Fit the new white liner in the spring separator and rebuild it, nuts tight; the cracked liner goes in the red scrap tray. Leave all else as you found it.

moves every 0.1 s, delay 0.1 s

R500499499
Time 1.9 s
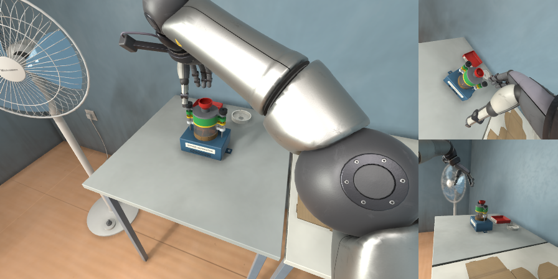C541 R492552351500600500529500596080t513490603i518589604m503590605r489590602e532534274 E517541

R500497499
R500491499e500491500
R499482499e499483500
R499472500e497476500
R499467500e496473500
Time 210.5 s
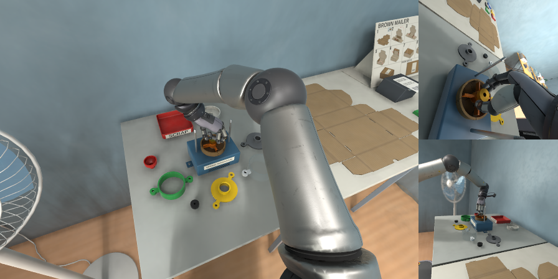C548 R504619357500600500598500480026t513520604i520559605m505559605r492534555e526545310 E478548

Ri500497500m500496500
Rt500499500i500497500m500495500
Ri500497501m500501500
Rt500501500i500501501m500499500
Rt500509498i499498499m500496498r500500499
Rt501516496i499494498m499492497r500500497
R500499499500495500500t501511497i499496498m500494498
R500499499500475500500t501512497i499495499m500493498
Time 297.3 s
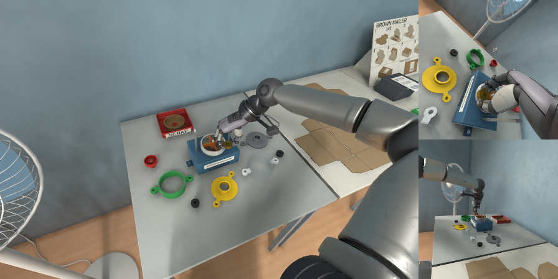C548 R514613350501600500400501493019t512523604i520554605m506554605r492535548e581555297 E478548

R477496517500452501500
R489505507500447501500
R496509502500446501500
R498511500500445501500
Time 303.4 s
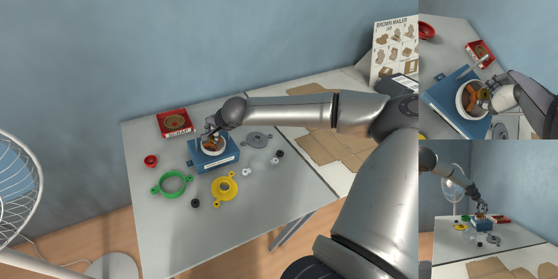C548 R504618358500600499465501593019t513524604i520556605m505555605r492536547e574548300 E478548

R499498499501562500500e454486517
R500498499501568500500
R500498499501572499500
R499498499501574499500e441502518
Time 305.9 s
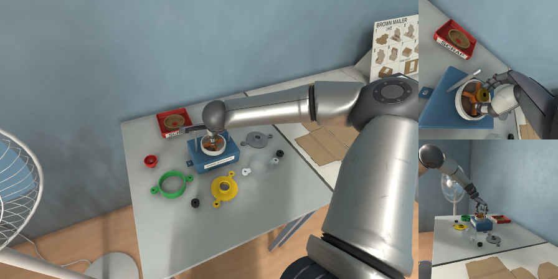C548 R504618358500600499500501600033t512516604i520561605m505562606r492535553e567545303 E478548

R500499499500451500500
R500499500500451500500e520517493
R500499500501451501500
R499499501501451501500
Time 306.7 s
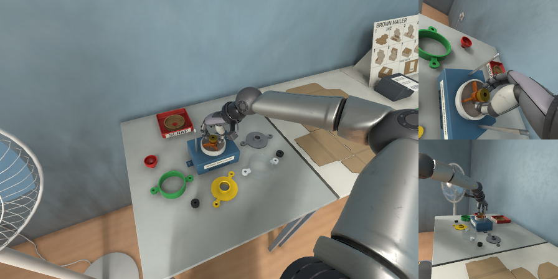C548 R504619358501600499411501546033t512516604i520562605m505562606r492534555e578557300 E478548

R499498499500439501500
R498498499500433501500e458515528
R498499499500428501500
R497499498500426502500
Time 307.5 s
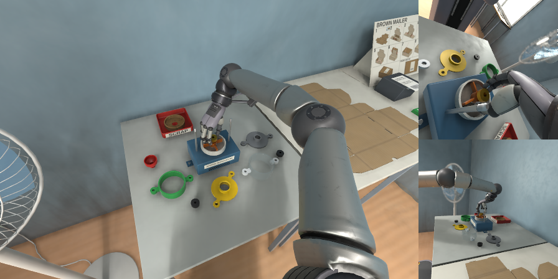C548 R504618358500600500444500417033t512516604i520562605m505562606r492534555e549565315 E478548

hold
hold
hold
hold
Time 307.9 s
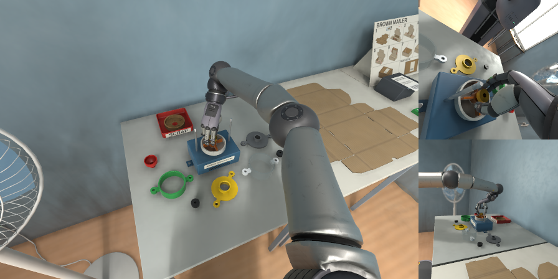C548 R504618358500600499466499406033t512516604i520562605m505562606r492534555e542566316 E478548

Rt500504501i500495500m500494500
hold
Rt500504500i500495500m500494499
Rt500505500i500495500m500494500
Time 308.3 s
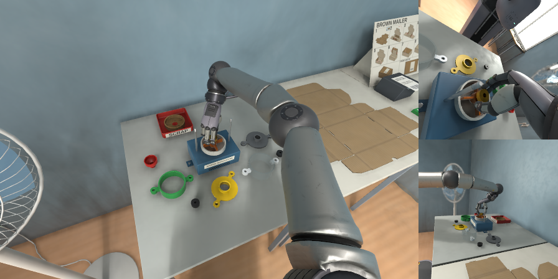C548 R504618358500600499466500406027t513518605i520558605m505558606r492534555e542566316 E478548

Rt500505500i500495500m500495500
Rt500501500i500499500m501500500
Rt501508498i499497499m500497498
Rt501516496i499494498m500494497r500500498
Rt502520493i499491497m499491496
Ri499491497r500500497
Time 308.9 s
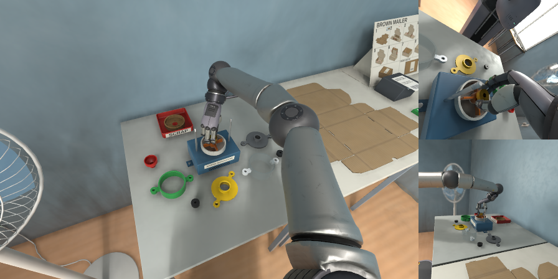C548 R504618358500600499466500406020t512522605i520555605m505555605r492534554e542566316 E478548

R499499499501512500500t502520494i499489497m500489496
R499500499501534500500r500500498e536498494
R500500499502555500500r500500498
R500500500501568501500
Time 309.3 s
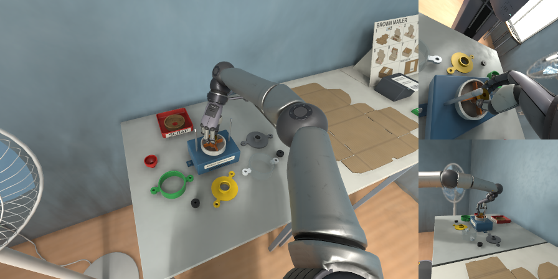C548 R504618358501600500449501414019t512522604i521554605m506554605r492534552e546565316 E478548

R500500500500573501500r500500498
R500500499500575502500
R500500499500571502500t503520494i497490497r500500498e555492469
R500500499500564502500
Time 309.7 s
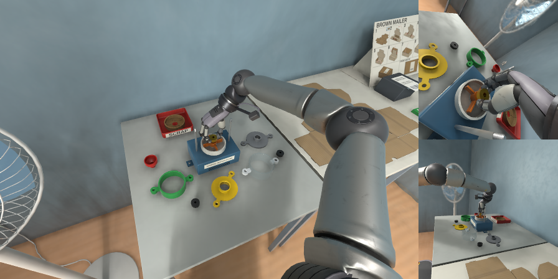C548 R504618358502600501403502476019t512523604i521554605m506554605r492534549e566562309 E478548

R500500499500557502500
R500500499500552501500r500501499
R499500499501550501500
R499500499501549501500e502475490
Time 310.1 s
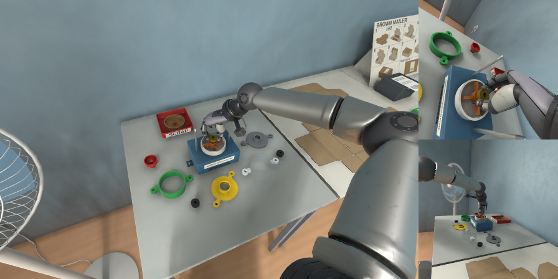C548 R504618358501600500408501539019t512523605i520555605m506554605r492535548e577558301 E478548

R499500499501549501500
R500500499500549501500t503520494r500501499
R500500499500549501500
R500500499500550501500e479483507
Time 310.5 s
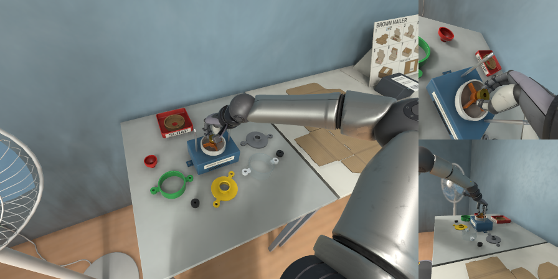C548 R504618358500600500447500585019t512523605i520555605m506555605r492536547e575548299 E478548

R499500499501551500500
R499500499501553500500
R499500499501558500500
R500500499501565500500e449489518
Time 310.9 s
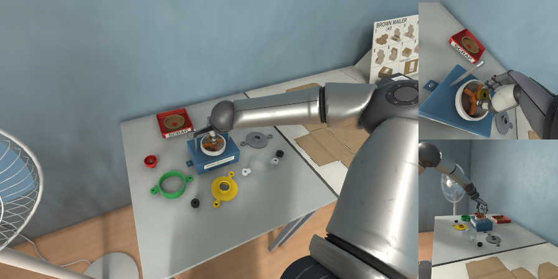C548 R504619358500600500493500600019t512523605i520555605m506555605r492536547e569544301 E478548

R499500499500570500500
R499500499500573500500
R499500499500574500500e442507517
R499500499500575500500
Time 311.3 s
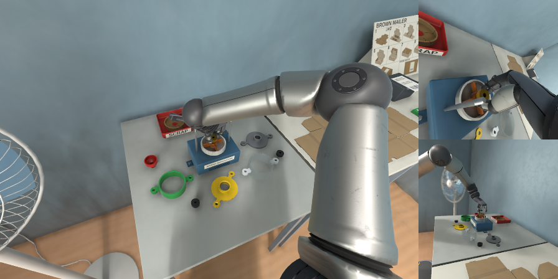C548 R505618358499600500564500576019t513522605i520554605m506554605r492536547e552541307 E478548

R498500499500563499500
R498500498500541499500
hold
hold
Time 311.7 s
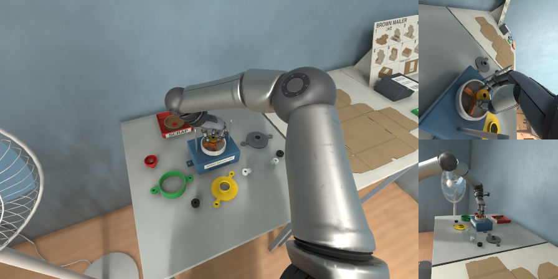C548 R505618358500600501597500523019t513522605i520554605m506554605r492536547e537545311 E478548

hold
hold
R499500499500496500500t503516495i499492497m499492497e504502501
R499500499500490500500t501505499i500497499m500497499e508500500
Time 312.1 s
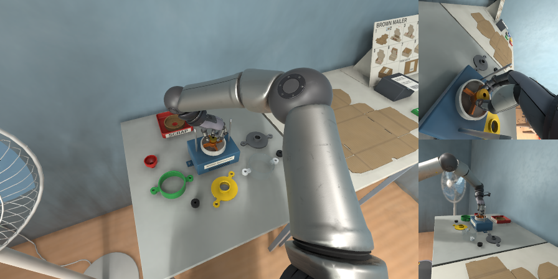C548 R504618358500600501598500520019t513522605i520554605m506554605r492536547e536545311 E478548

R499500500500471500500t500499500i500501500m500501500
R499500500500451500500t499498500i500502500m501502500e531489492
R499500500500436500500t499497500i499503500m500503500
R499499499500429500500t499496500i500504500m500504500e554492485
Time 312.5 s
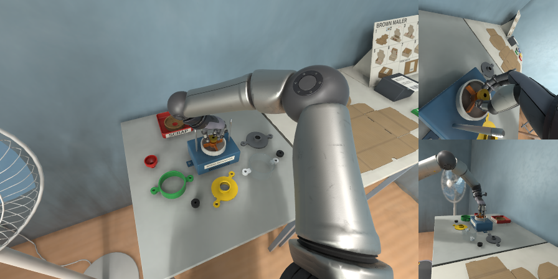C548 R505619358500600500586500552023t514520605i520556605m506556606r492536547e541543310 E478548

R499498498500428500500t499494500i500506500m500506500r500499504
R499498497500429499500t499497500i500504500r500498505
R499499498501436499500r500498507e554510483
R499499498501443499500t500501500
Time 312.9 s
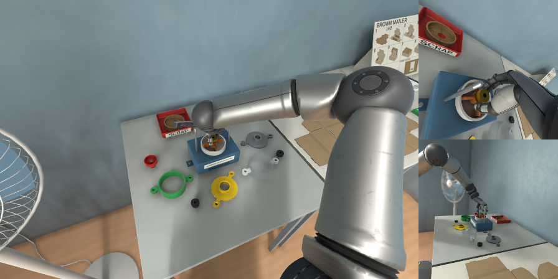C548 R504618358500600500523500597034t513515605i520562605m506562606r492534551e558541305 E478548

R499499499501448500500r500500503
R499499499500450500500r500500502
R500499499500451500500e525515490
R500499499500451500500
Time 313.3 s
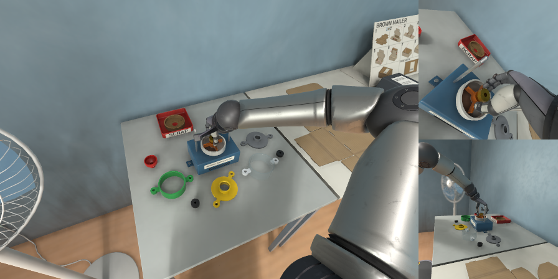C548 R504619358500600500465500594033t513516605i520562605m506563606r492534555e571546301 E478548

R500499500501452500500
R499499501501452500500
R499499501501451500500
R499499500501450500500
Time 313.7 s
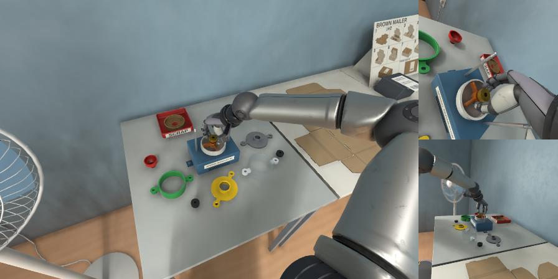C548 R504619358501600500423501563033t513516605i520562605m506563606r492534555e577551299 E478548

R499499500501448501500
R499498499500446501500
R498498499500440501500
R498498499500433501500e460517527
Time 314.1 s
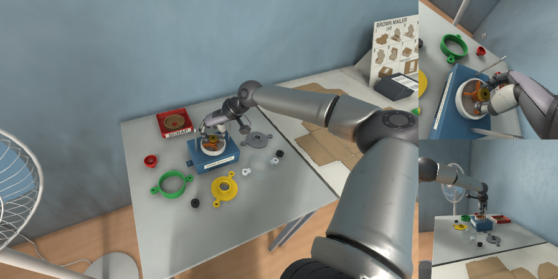C548 R505619358501600500401501511033t513516605i520562605m506563606r492534555e576559303 E478548

R498499499500428501500
R498499498500426501500
R498499498500426500500
R498499498499430500500
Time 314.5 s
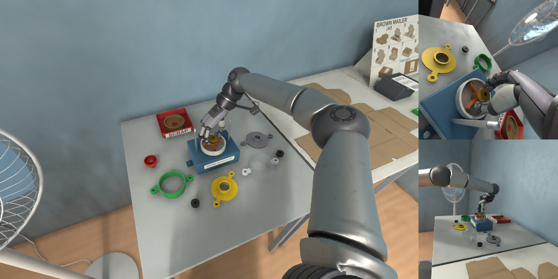C548 R504619358501600501421501438033t513516605i520562605m506563606r492534555e561563311 E478548

R499498498499449500500
R500498498499471500500
hold
hold
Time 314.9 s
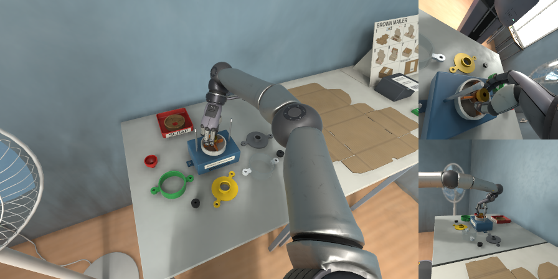C548 R504619358500600500464500407033t513516605i520562605m506563606r492534555e543566316 E478548

hold
hold
Rt500507500i500495500m500494500
hold
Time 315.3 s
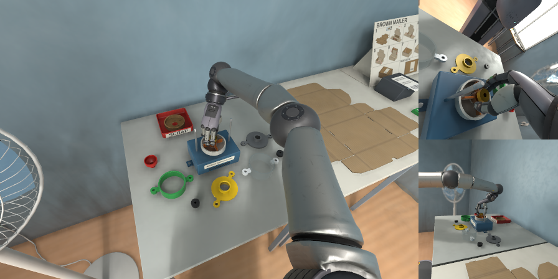C548 R504619358500600500466500406033t513516605i520562605m506562606r492534555e542566316 E478548

R499499499i500495500m500494500
Rt500501500i500494500m500494500
Rm500494500
Rt500505499i500498500m499498499
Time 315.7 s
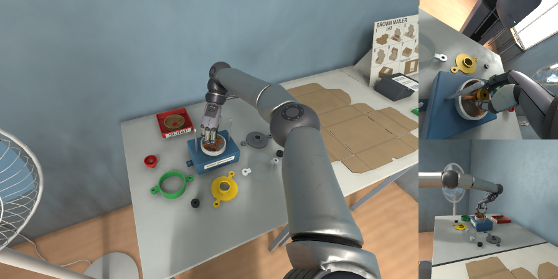C548 R504619358500600500466500406023t513521605i520556606m506556606r492534555e542566316 E478548

Rt501514496i499496498m499496497r500500498
Rt502522493i499493497m499493496
R500499499501512500500t502522493i499491497m500491496r500500497
R499498499501534499500i499490497
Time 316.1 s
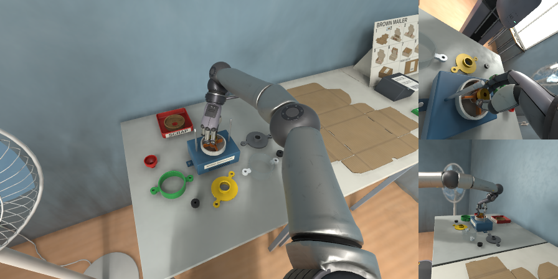C548 R504619358500600500465500406020t513523604i520556605m505555605r492534554e542566316 E478548

R500498499501555500500i498490497r500500498e557494487
R500498499500568500500r500500498
R500498499500573501500r500500498
R499498499501575501500
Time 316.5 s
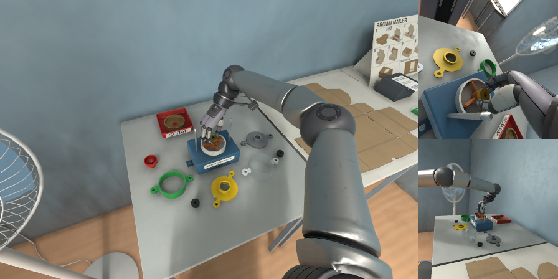C548 R504619358502600501420502440019t512523604i520556605m506555605r492534551e556564313 E478548

R499498499501572502500r500500498
R499498498501565503500e541489473
R499499499501558503500
R499499499501553502500r500501498
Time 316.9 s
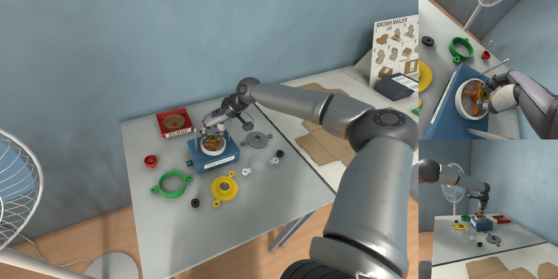C548 R504619358502600501401502513019t512523605i520556605m506555605r492534549e574559304 E478548

R499498499501550502500
R498498499500548502500e497470491
R498498499500548502500
R499499499500548501500t503520493r499501499e485472498
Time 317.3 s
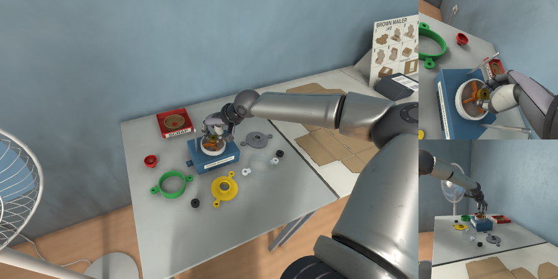C548 R504619358501600500427501568019t512523605i520556605m506555605r492535547e576550299 E478548

R499498499501549501500
R499498499501550501500
R499498500501551501500
R499498500501553500500
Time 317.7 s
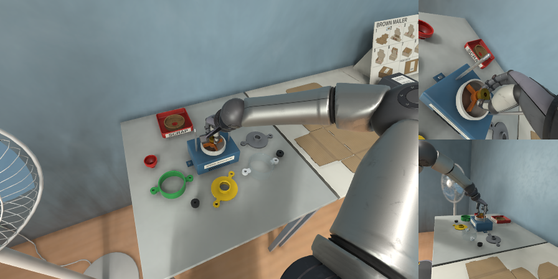C548 R504619358501600500466500594019t511524604i520556605m506556605r491536547e572544299 E478548

R499499500501558500500e458488515
R499499500501564500500
R499499500501570500500
R499499500501574500500e441502518
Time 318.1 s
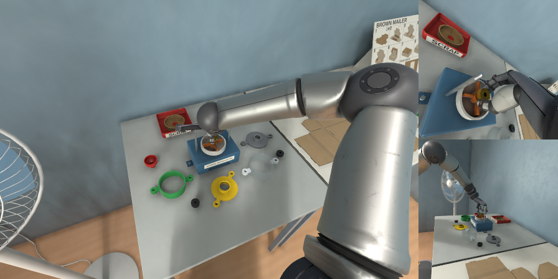C548 R504619358500600500529500596019t512523604i520555605m506555605r491536547e559539304 E478548

R499499500501576500500t505521493r500501500
R499499499501576500500e448518516
R498499499500565500500
R498499499500543500500
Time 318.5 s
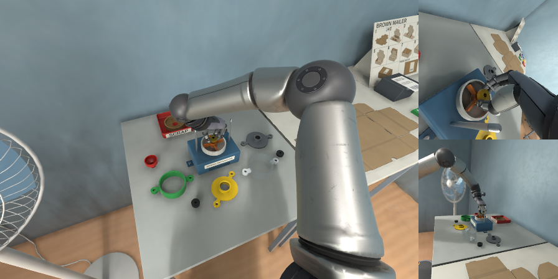C548 R505619358500600501590499543020t512522605i520555605m505554605r491536547e541541309 E478548

hold
hold
hold
hold
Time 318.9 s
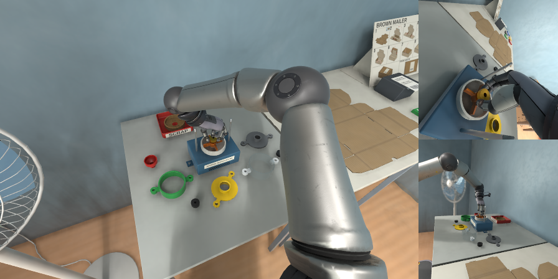C548 R504619358500600501598499518019t512523604i520555605m505555605r491537547e535544311 E478548

R499499499499497500500t504517495i499492498m500493498
R499499499499491500500t501507498i500497499m500497499
R499499500499472500500t500499500i500501500m500501500
R499499500500452500500t500498500i500502500m500502500e530486492
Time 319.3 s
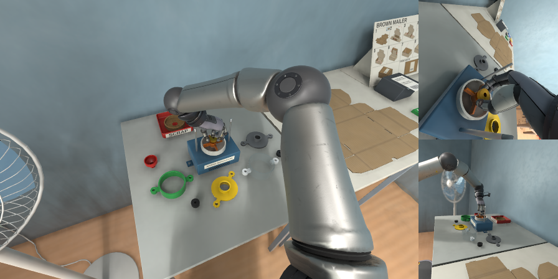C548 R504619358501600501597499523021t513522604i520556605m505555605r491537547e535544311 E478548

R500498499500436500500t500497500i500503500m500503500
R500499498499429499500t500496500i500504500m500503500e553489486
R499499497499427499500t499495500i500504500m500505500r500498503
R499499497500428499500i500503500r501497505
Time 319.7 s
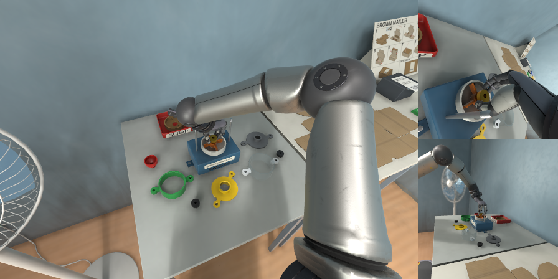C548 R505619358500600500562499579028t513518605i520559605m505559605r491536547e546539307 E478548

R498499498500434499500t500499500i500502500r501498506e556509484
R499499498500441500500r500499505
R499499499500447500500r500500504
R499499499500450500500
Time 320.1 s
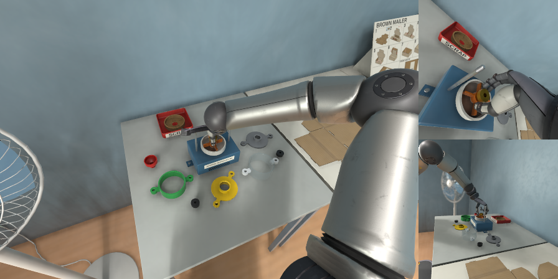C548 R504619358501600500494500600033t512516605i520562605m505562605r492534553e564541302 E478548

R499499499500451500500
R500499499500451500500r500500501e522516493
R500499500501451500500
R500499501501452500500
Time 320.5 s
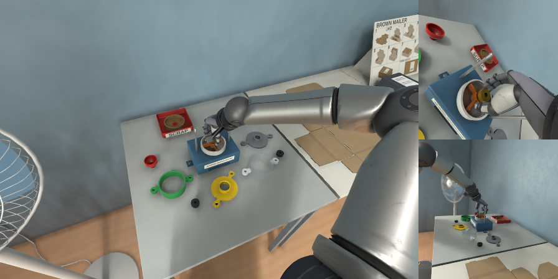C548 R504619358501600499443501582033t512516605i520562605m505562605r492534555e573545299 E478548

R499499501502452500500
R499499500501451500500
R499499499501449500500
R499498499500446500500
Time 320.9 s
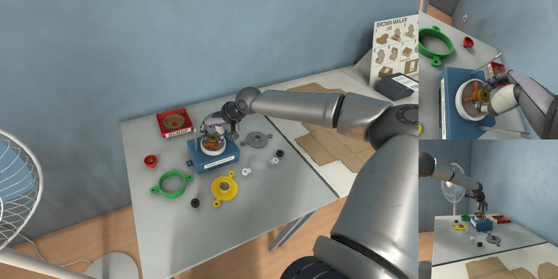C548 R504619358502600500409501542033t512516605i520562605m505562605r492534556e577554300 E478548

R499498499500439500500
R498498499500433501500
R498499499499428501500
R498499499499426501500
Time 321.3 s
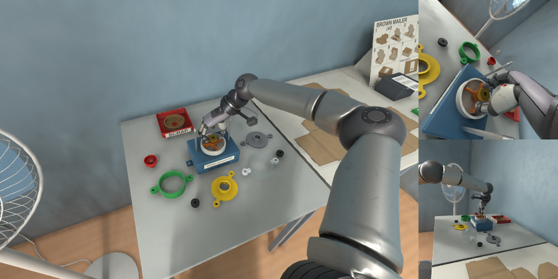C548 R504619358502600501403502477033t512516605i520562605m505562605r492534556e570560306 E478548

R498499498499426500500e433516525
R498498498499430500500
R499499498499449500500
R500499498499471500500
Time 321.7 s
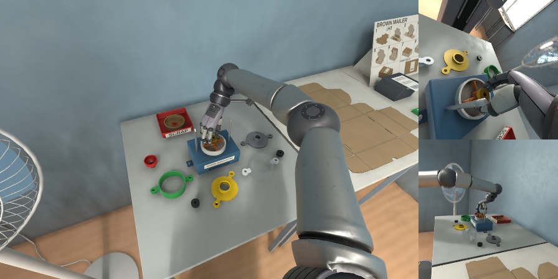C548 R504619358501600501449501414033t512516605i520562605m505562605r492534556e550564315 E478548

hold
hold
hold
hold
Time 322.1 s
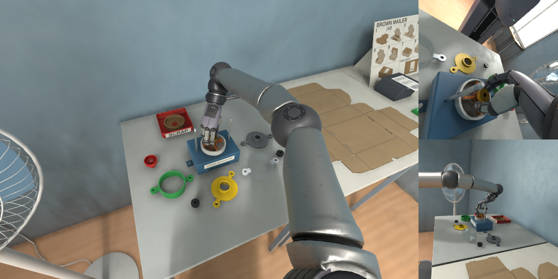C548 R504619358500600500464500407033t512516605i520562605m505562605r492534556e543566316 E478548

Rt500505500i500495500m500495500
hold
Rt500505500i500495500m500494500
Rt500505500i500495500m500494500
